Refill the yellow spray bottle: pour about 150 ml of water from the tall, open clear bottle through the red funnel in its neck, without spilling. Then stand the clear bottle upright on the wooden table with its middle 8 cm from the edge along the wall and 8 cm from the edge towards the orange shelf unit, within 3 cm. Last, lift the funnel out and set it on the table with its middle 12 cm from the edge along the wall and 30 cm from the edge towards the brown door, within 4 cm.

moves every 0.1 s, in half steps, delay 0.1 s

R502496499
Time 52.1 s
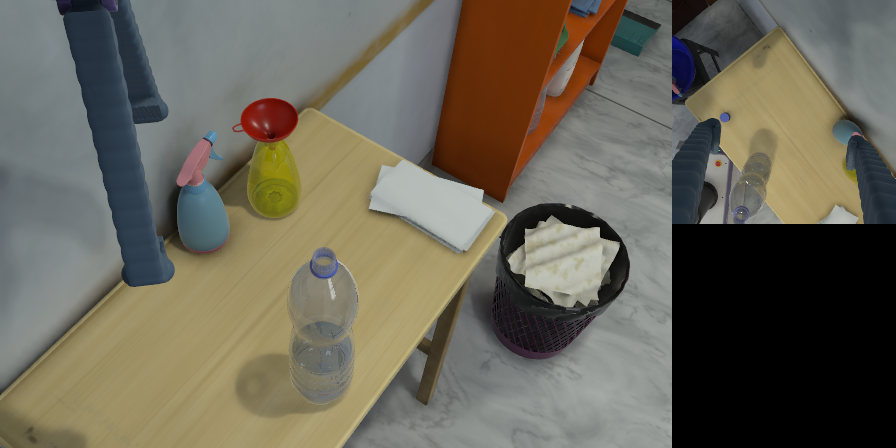C554 R452660373501600500485500599190e542520324

R505498507503500501500
R510498520510498503496
R518500538517494504500
R530502553524492506496
R540506566531490508500
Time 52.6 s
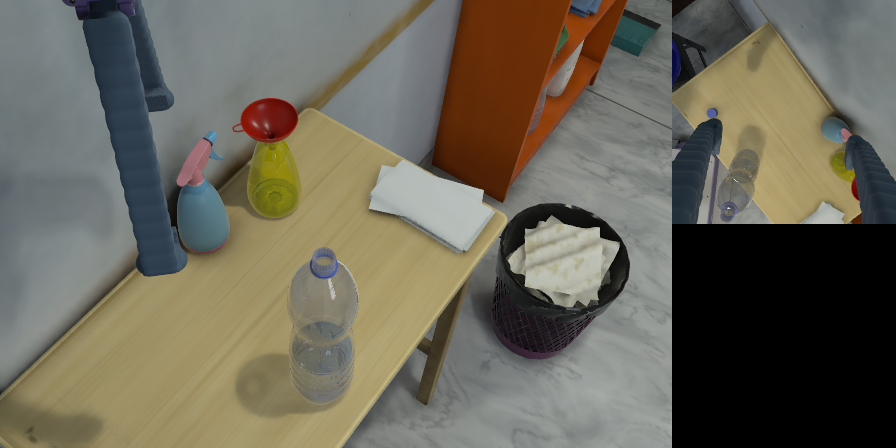C554 R454661379498600508483491598182e545518322

R549508567533486509496
R559512566532482511500
R570518561530480512495
R580522553526478512500
R585528545522476513495
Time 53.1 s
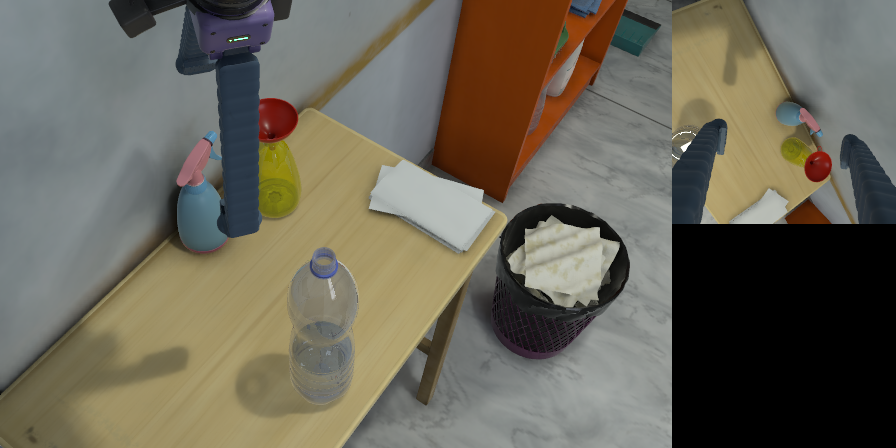C554 R470665396484593534470463588173e561507315

R592536534516476513500
R593538521509478514500
R574530509502484512495
R543520501498492507500
R522510500499498503500
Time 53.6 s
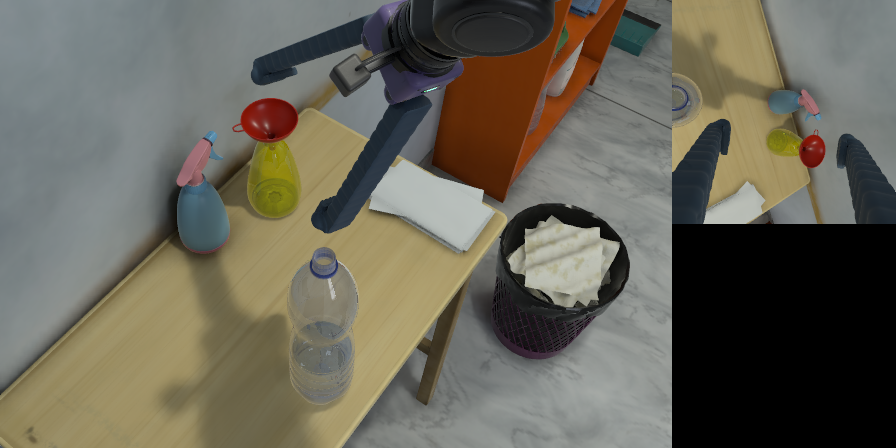C554 R492674403464585538461450577163e580501316

R513506501499500503500
R518506502499498503500
R518508497497496503500
R517510494
R518508496496498501500
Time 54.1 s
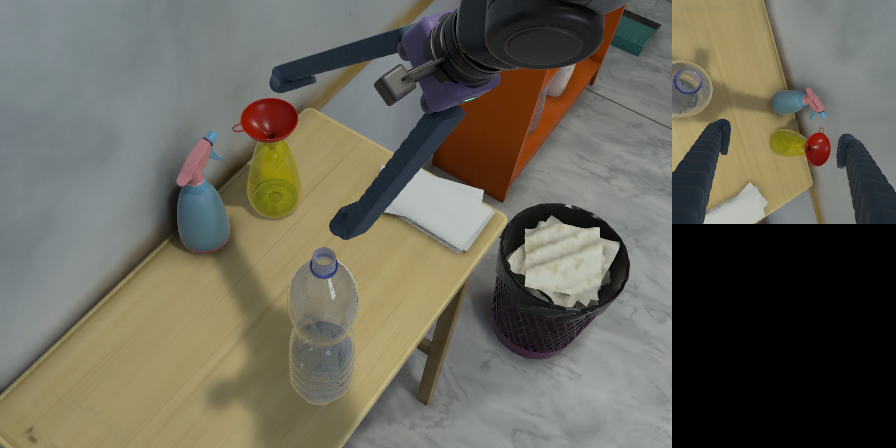C554 R496677402460584536461449576163e583500318

R519506499497496503500
R519508499496496506500
R520510497496498506495
R531518493493496509500
R545530483488494513500
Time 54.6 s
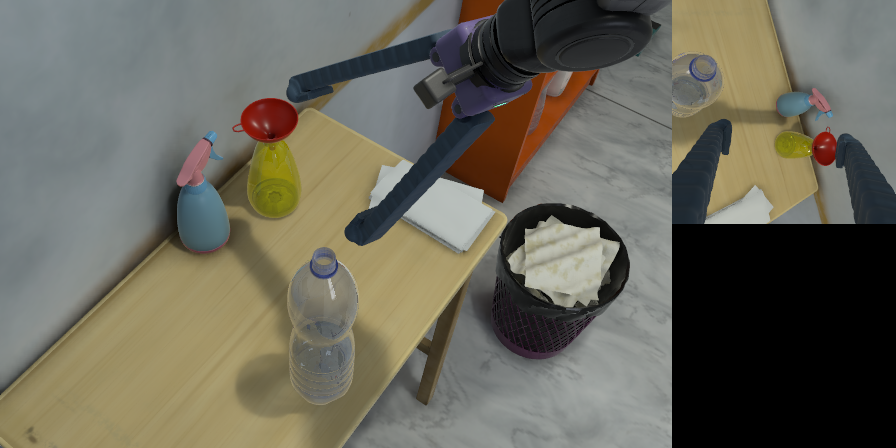C554 R501680401455583532461449577158e585501321

R552536480484494519496
R547536472478496521500
R543536467475498520500
R536536465474498521500
R528536462472498523495
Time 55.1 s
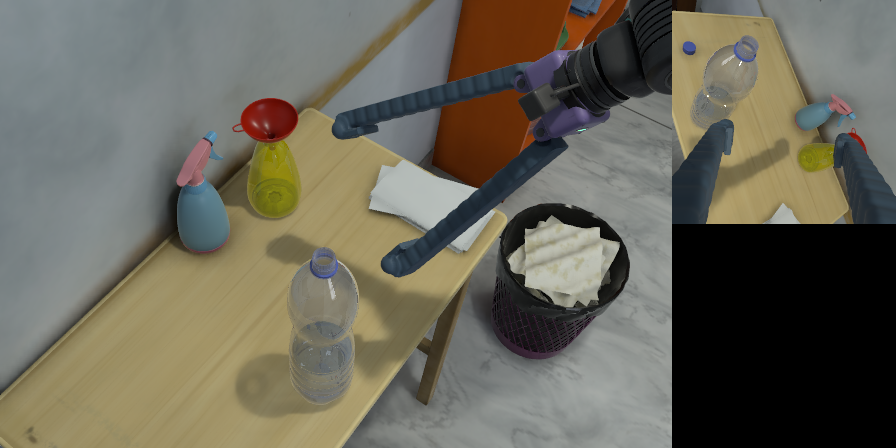C554 R514690394439577515467457584154e592506339

R523534464471496524500
R516530462470496522500
R512526463470498522500
R507524463472498523496
R504524464472496523500
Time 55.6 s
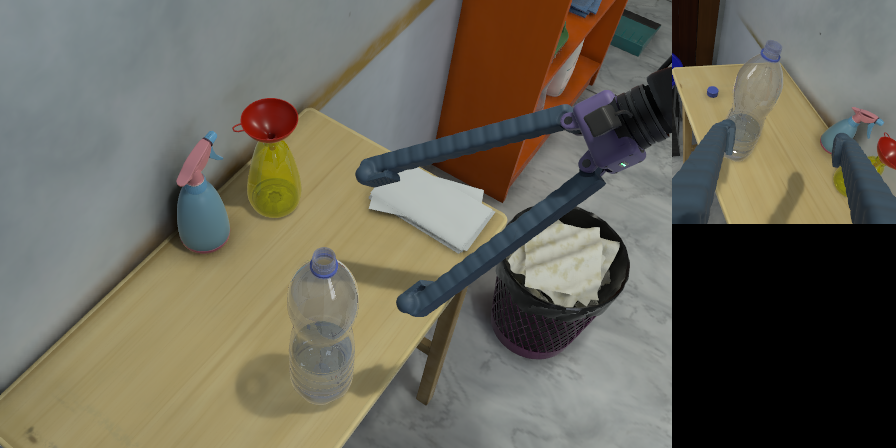C554 R518699384422563495473474593145e601523370

R499522464472496523500
R496522465474496522500
R496520465474494522496
R492518467476492522500
R489520466479492523500
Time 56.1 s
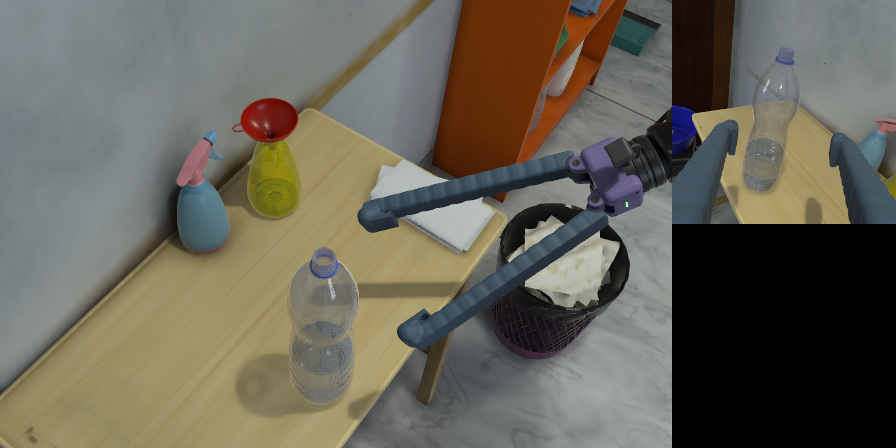C554 R518705374412541478473492596141e610550398

R489518470482492520500
R492510478486494514500
R497504486492496507500
hold
R500498500
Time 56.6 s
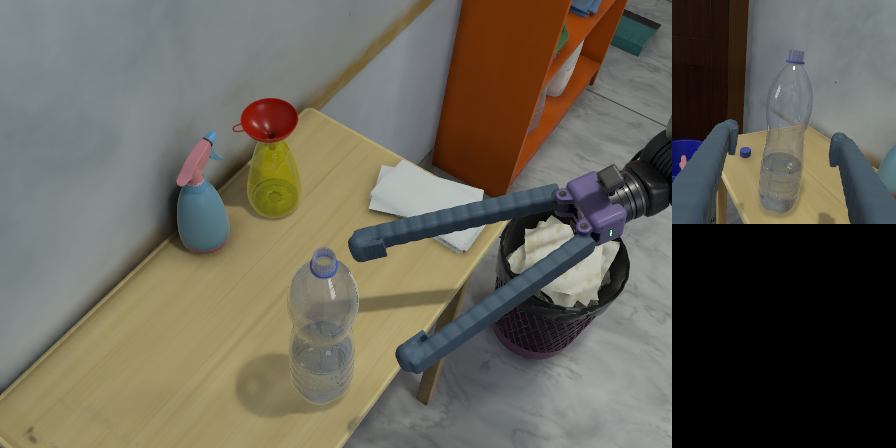C554 R516709368409526469468500595141e611573412

hold
hold
hold
hold
R500496500
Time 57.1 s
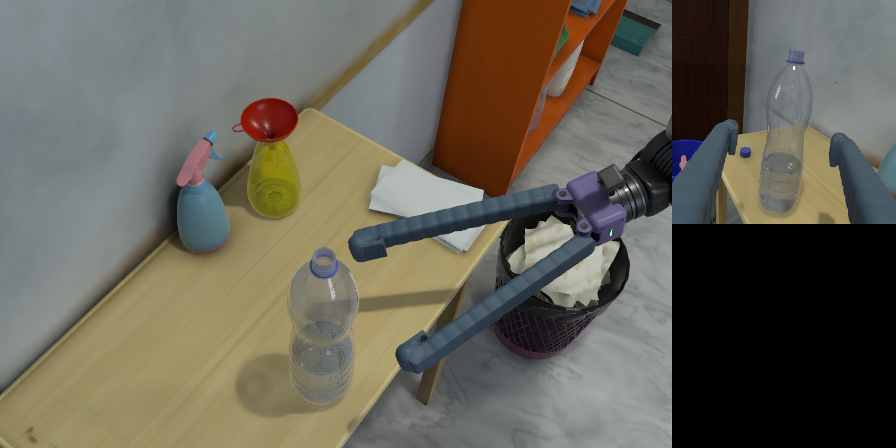C554 R516709368409526469468500595141e611573412

hold
hold
hold
R488500496
R471502492501500502494
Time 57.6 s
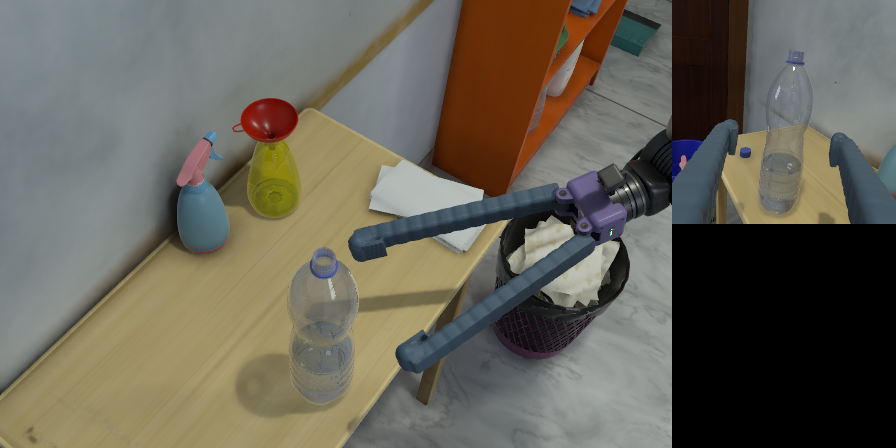C554 R515708368409526469468500595141e611573412

R452506486
R444508481500500500488
R443508479
R449510483500502500491
R458508486
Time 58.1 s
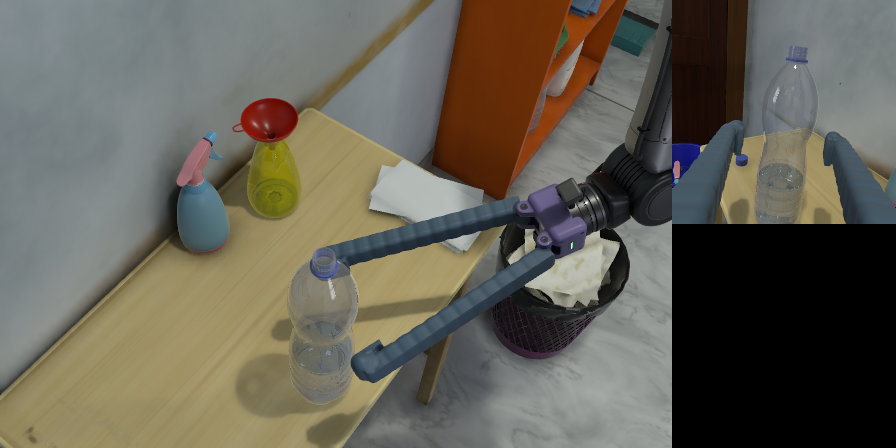C554 R502711364409526468467500594118e597575412

R469506490
R483502494
hold
hold
R502498499500500500460
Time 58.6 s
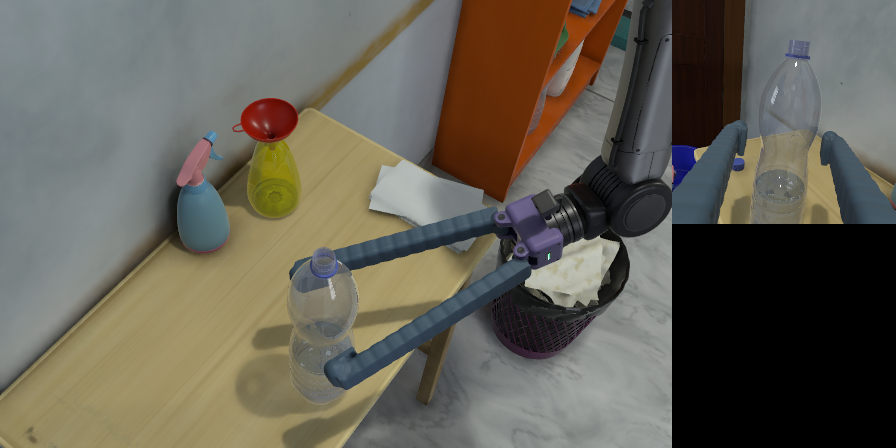C554 R496712362409526469468500595114e588578412

R500498500500500500460
R500498500500500500460
R500498500500500500474
hold
R502498499
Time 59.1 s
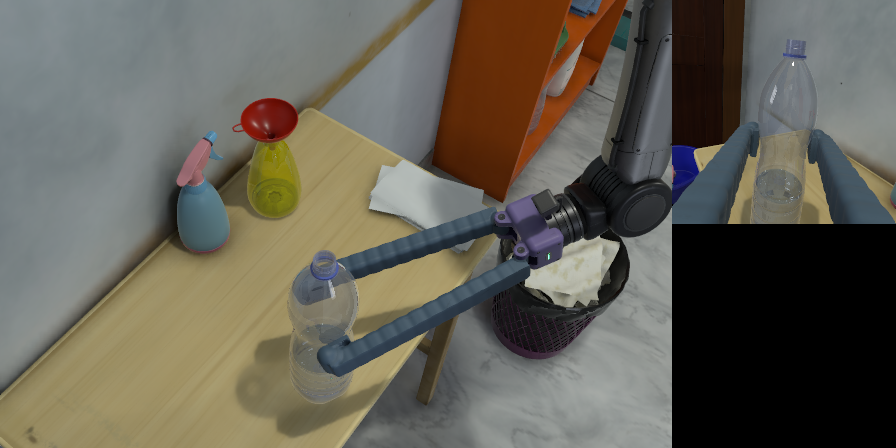C554 R496712362408526469468500595073e588578412

R502496499
R502484499
R500468500
R500456500
R502456499
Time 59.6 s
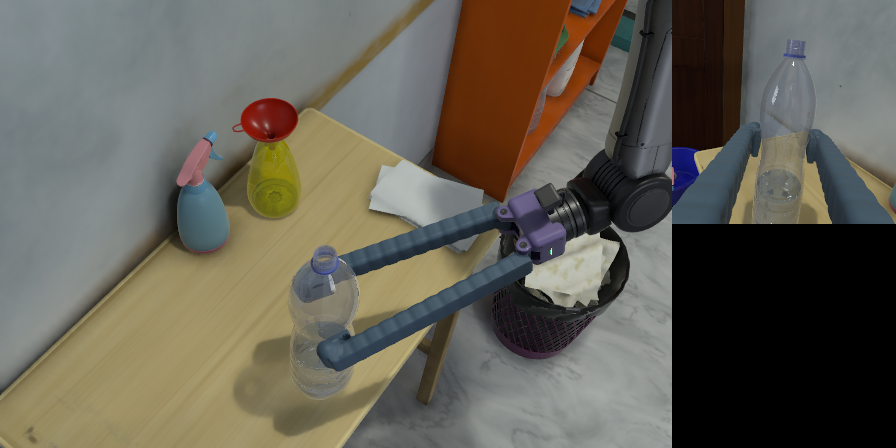C554 R496709362409526469468500595071e589575410

R502472499
hold
hold
R500496500
hold
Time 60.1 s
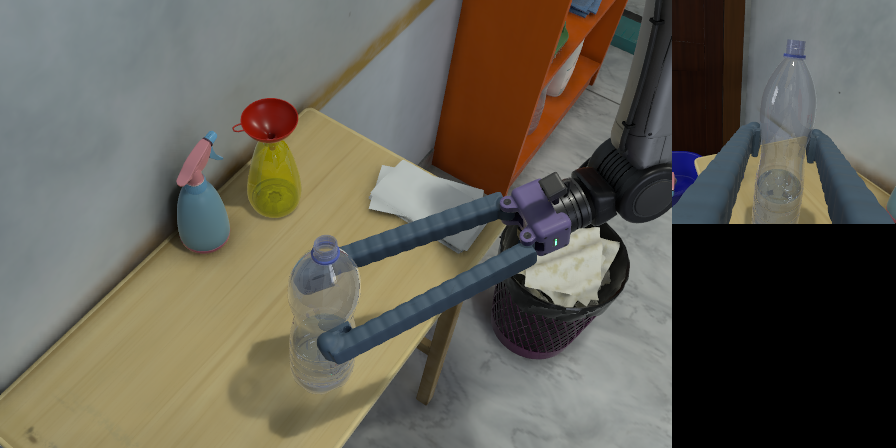C554 R496704362408525469468500595071e589570408

R500496506497500497500
R499496513490500497500
R497496520485500495500
R495496527480502493500
R494496536475504490500
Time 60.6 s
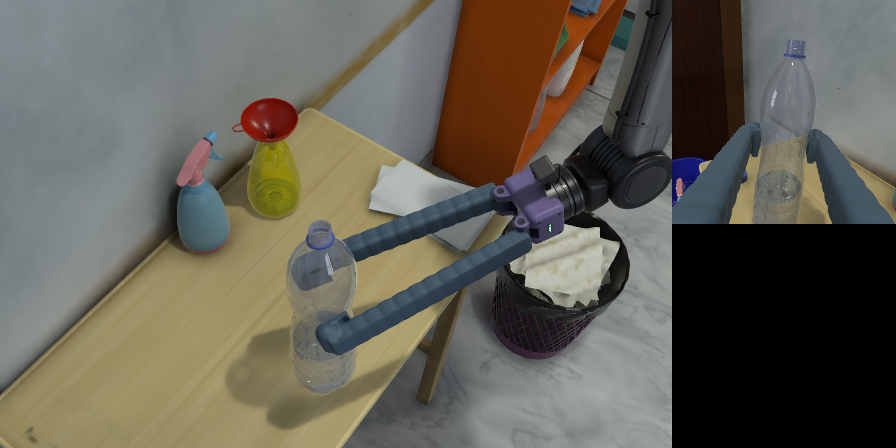C554 R496705364410526466467508594071e589569407

R495496543472506489500
R493496545468506489500
R493496545465506487500
R492496546465506487500
R493496545465506487500
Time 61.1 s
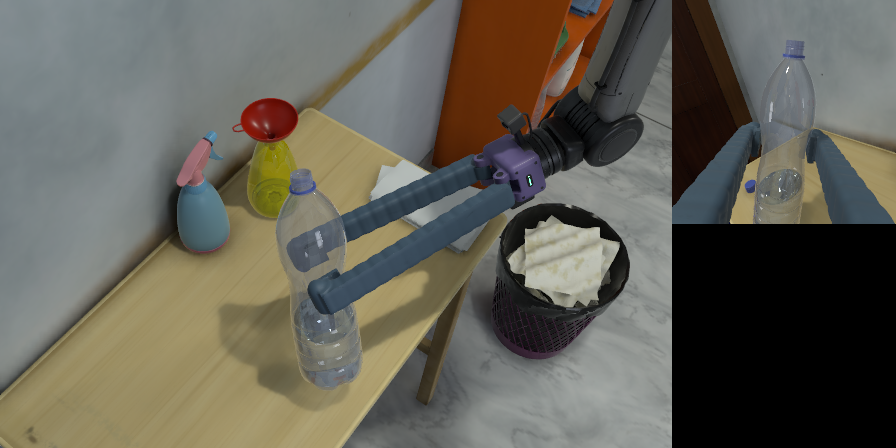C554 R494705376412524459471542586071e589570408

R493496545465506487500
R492496548465506487500
R492496546465504487500
R492496546463504488500
R493496545463506488500
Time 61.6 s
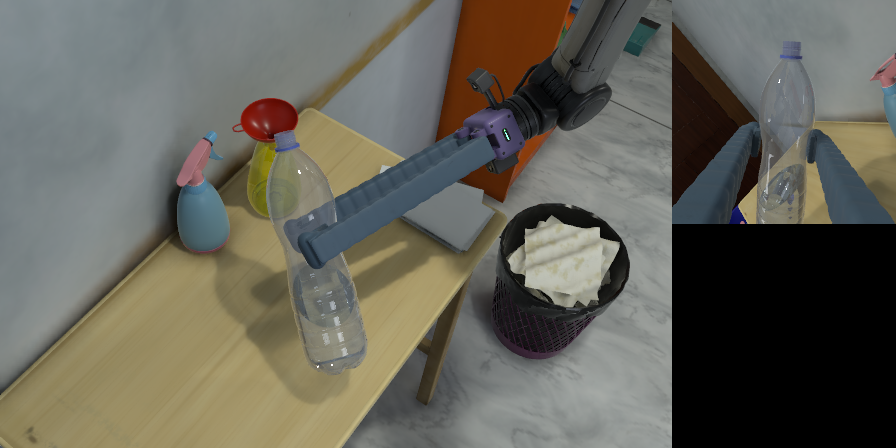C554 R492705388414521453478568570071e588577411

R493496545463506488500
R493494543463506488500
R492494541465506487500
R495490532468506489500
R497486520468504489500
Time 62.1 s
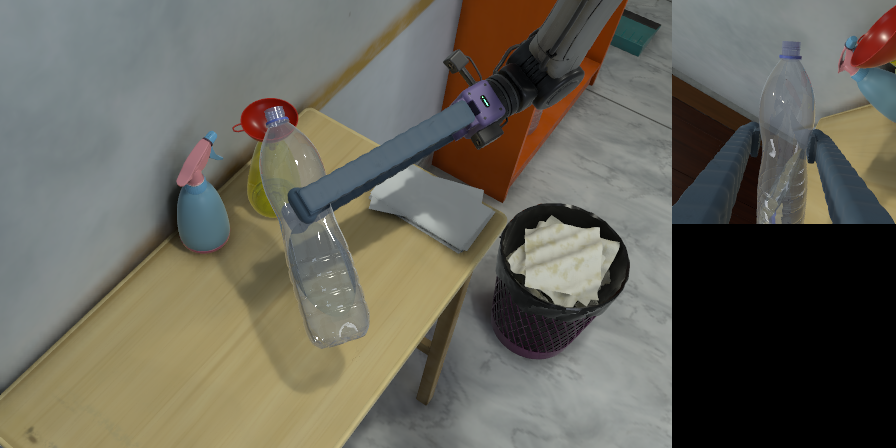C554 R490705401416513448489591540072e587589416

R498486511471502490500
R498484505476502492500
R500482504478502493500
R503482501480502493500
R501488502483500494500
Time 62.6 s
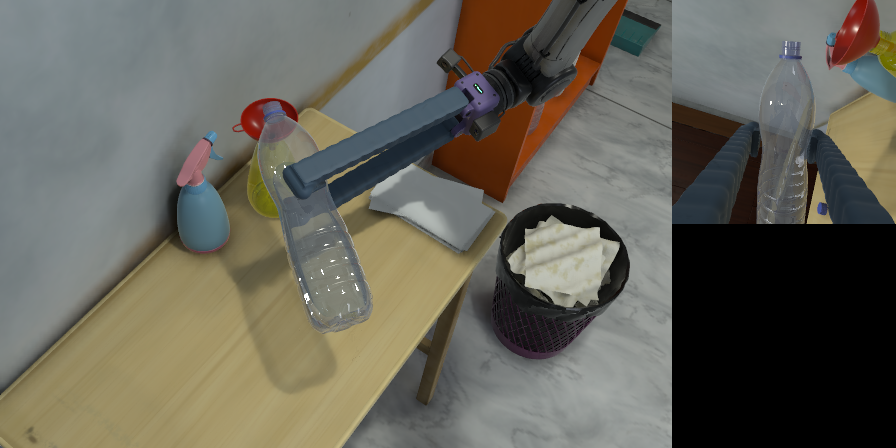C554 R489702404416508447496598520073e587594417

R500490500486498497500
R500490500488498496500
R500490500490500497500
R502490499490502497500
R502492499490500497500
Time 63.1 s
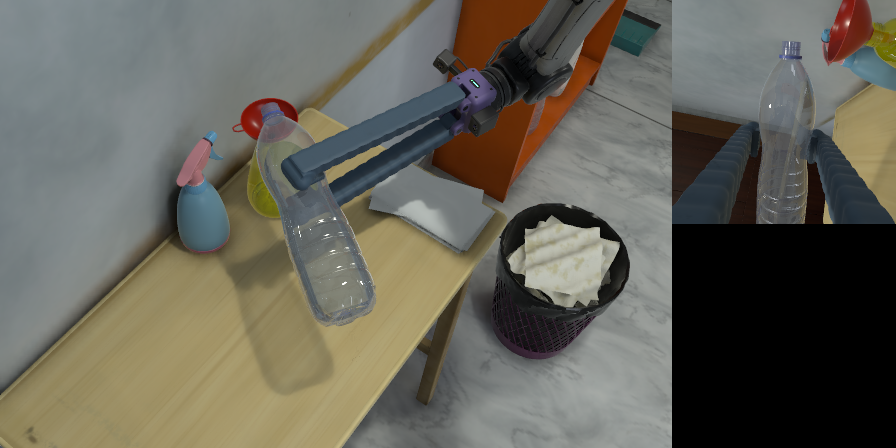C554 R489700404416505445500600509073e586596418

hold
R500496500
hold
hold
hold
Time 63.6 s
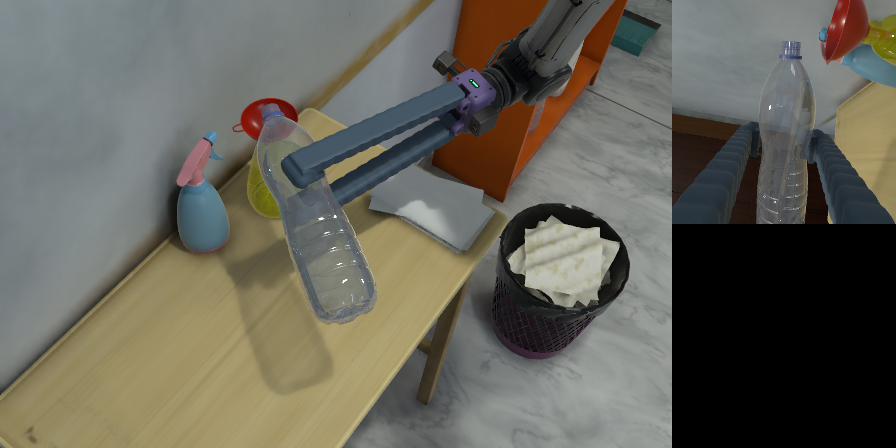C554 R489699404417504445500600507073e586596418

hold
hold
hold
hold
hold
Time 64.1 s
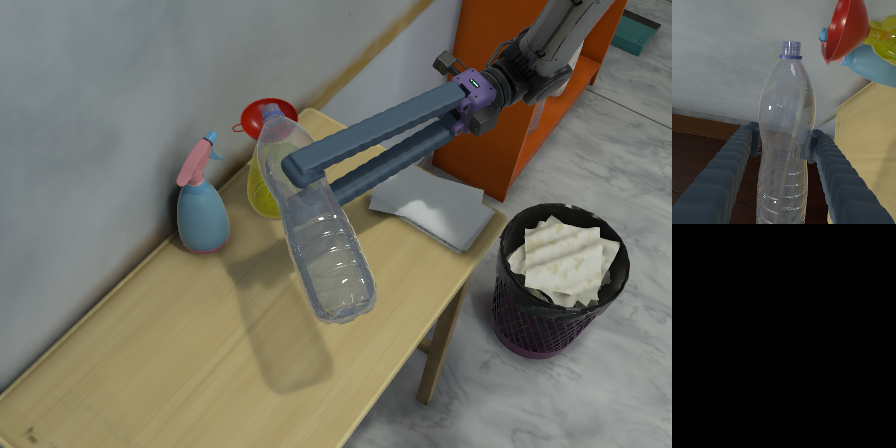C554 R489699404417504445500600507073e586596418

hold
hold
hold
hold
hold
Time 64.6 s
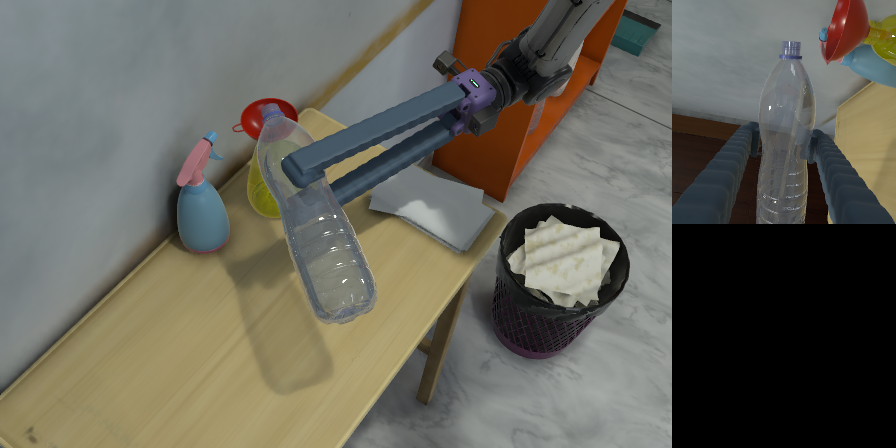C554 R489699404417504445500600507073e586596418

hold
hold
hold
hold
hold
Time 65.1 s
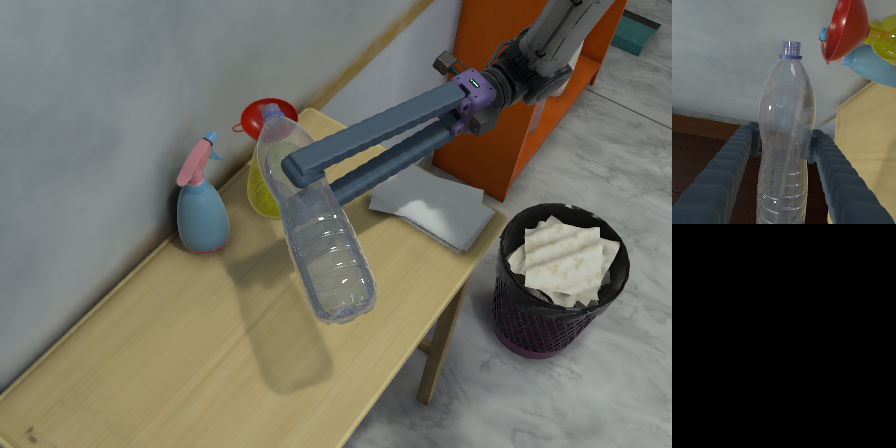C554 R489699404417504445500600507073e586596418

hold
hold
hold
hold
R501498502
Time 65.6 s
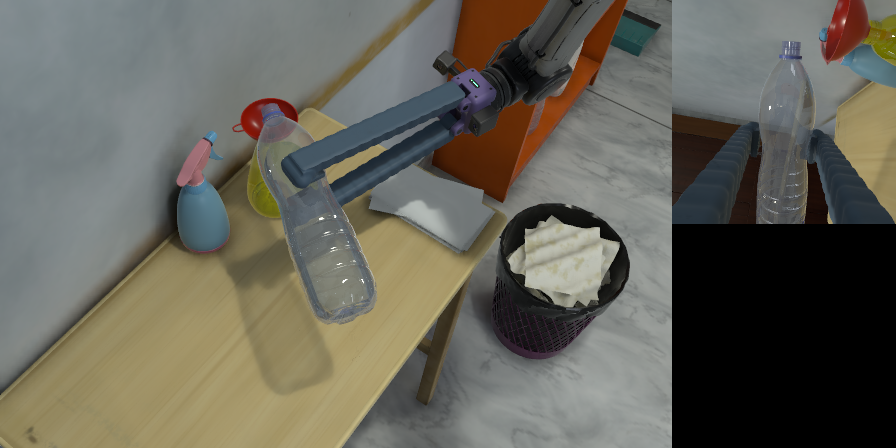C554 R489699404417504445500600507073e586596418

R501498504
R503498503496500500500
R503498503
R501498504495502498500
R501496504495500498500
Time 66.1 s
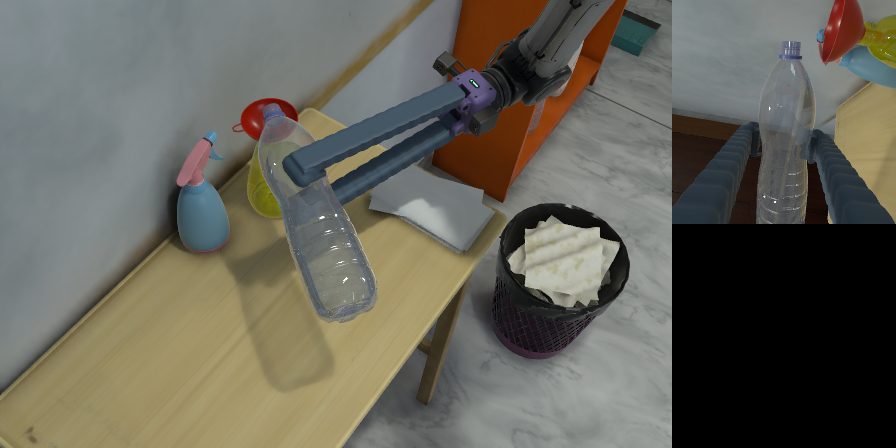C554 R489700405417503445500600506073e586598418

R503496503495500498500
R501498504493500498500
R503496503493500498500
R501496504493500498500
R501496504492500496500
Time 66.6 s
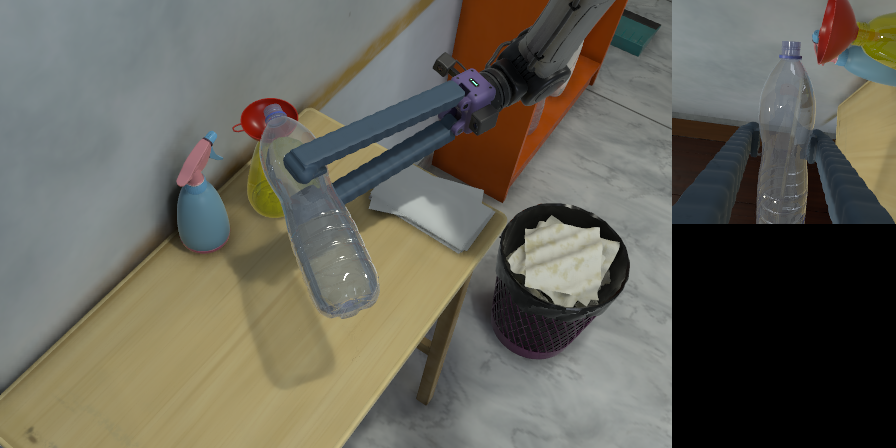C554 R490700406417502445501600503073e587599419

R501494502492500496500
R502492499493500498500
R502492499493500498500
R500492500493500498500
R500492500495500498500
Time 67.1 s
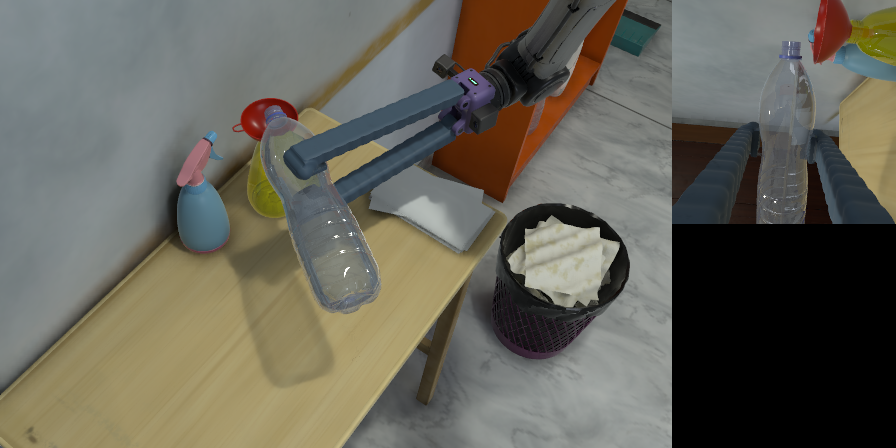C554 R490700407417501444503600498073e587601419

R500490500495500498500
R502490499495500498500
R502492499495500498500
R500492500
R500492500
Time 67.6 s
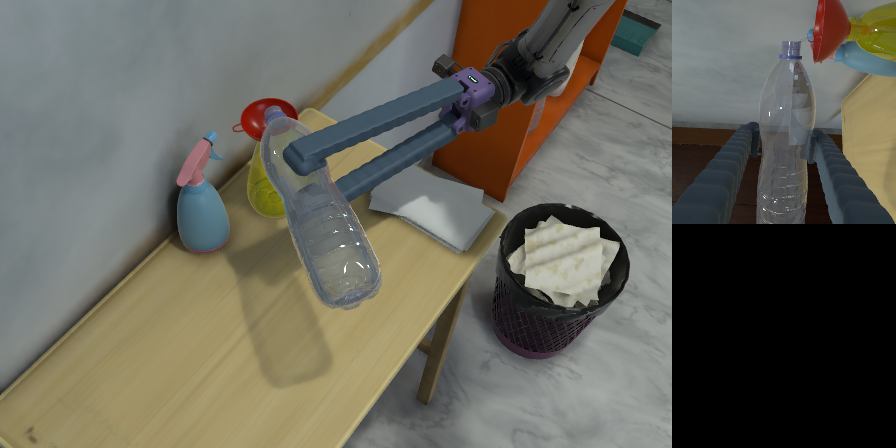C554 R490699407417500444504600494073e587600419

R500492500497500499500
hold
hold
hold
R502496499497500499500
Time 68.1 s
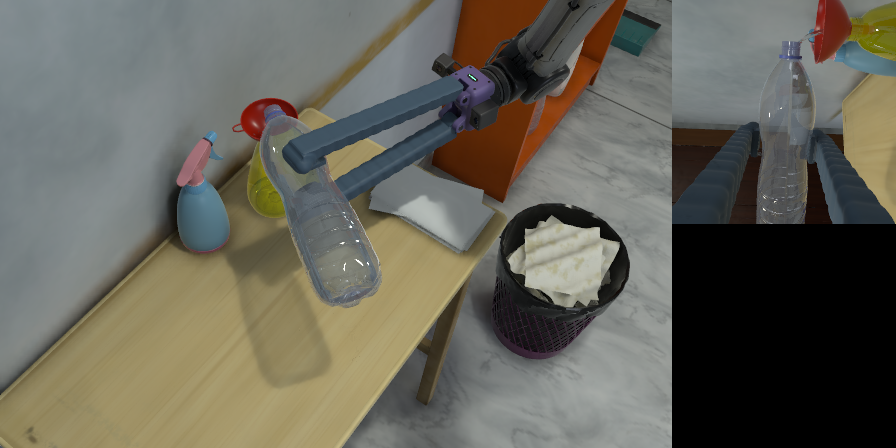C554 R490698407417500444505600493073e587600419

hold
hold
R499494498
hold
R502494499497500499500
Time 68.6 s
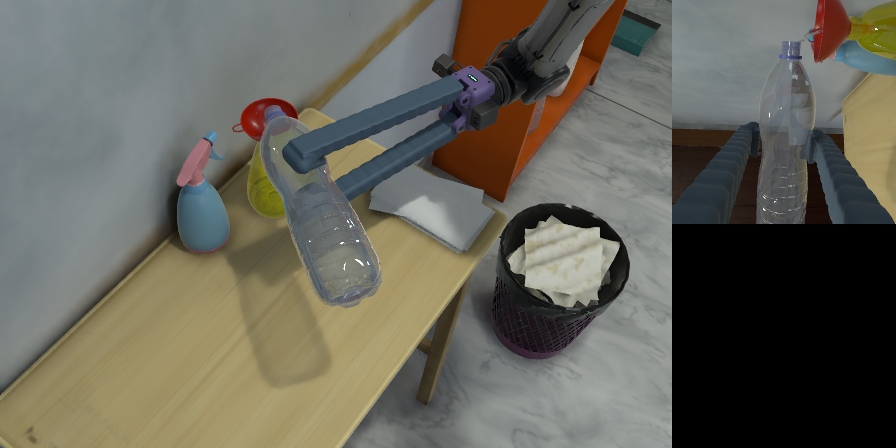C554 R490698407417500444505600493073e587600419

hold
hold
hold
R500494500
hold
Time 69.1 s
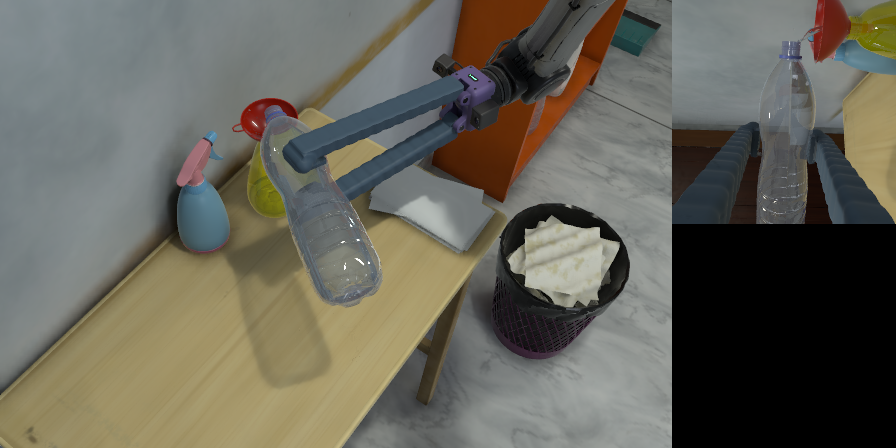C554 R490698407417500444505600492073e587600419

hold
hold
hold
hold
hold
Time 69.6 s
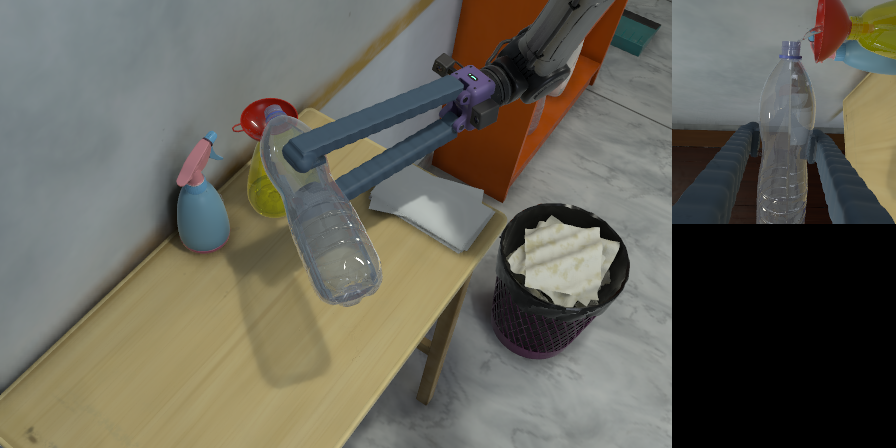C554 R490698407417500444505600492073e587600419

hold
hold
hold
R500494500497500499500
hold
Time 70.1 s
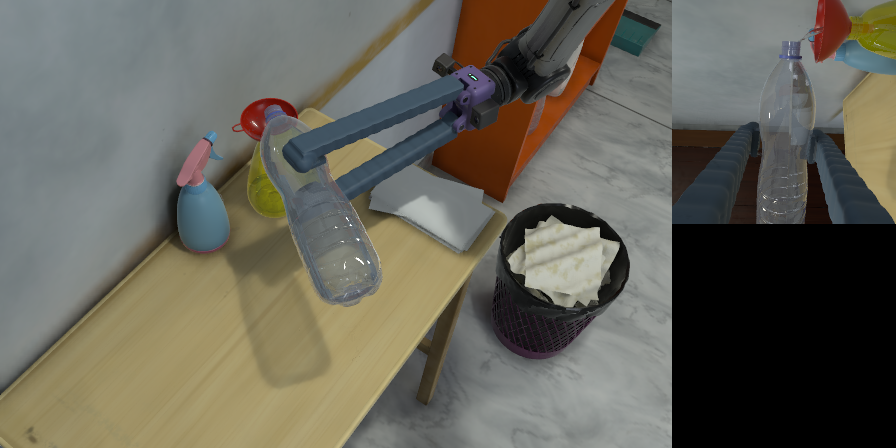C554 R490698407417500444505600492073e587600419

hold
hold
hold
hold
hold
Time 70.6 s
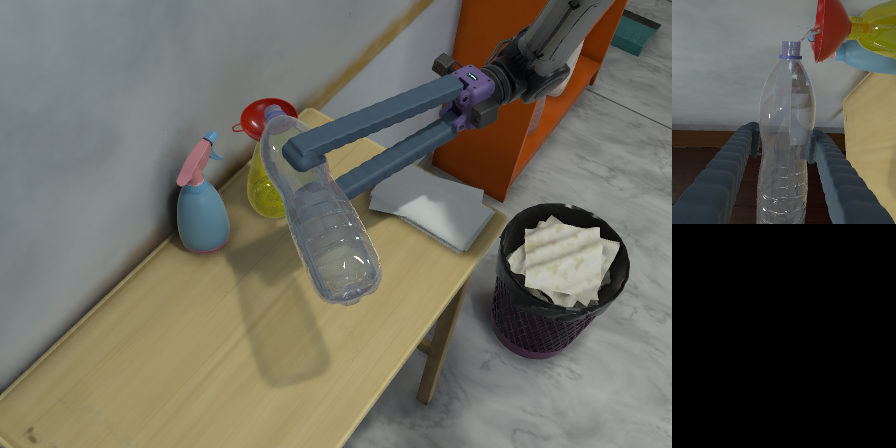C554 R490698407417500444506599491073e587600419

hold
hold
hold
hold
hold
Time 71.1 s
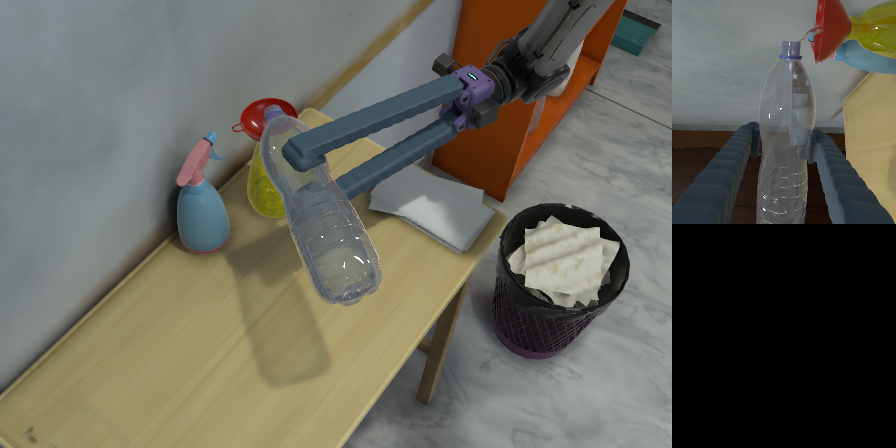C554 R490698407417500444506599491073e587600419

hold
hold
hold
hold
hold
